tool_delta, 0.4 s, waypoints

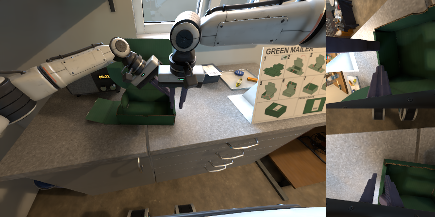R 53 322 322, 2 99 14, -100 1 3, 23. L 35 325 391, 70 71 -3, -71 70 2, 0. Base. Head -5 47. Camera 409, 0 73 68, 100 0 0

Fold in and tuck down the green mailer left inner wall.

R501499514501500500501 L512517436485500498500 B500500500
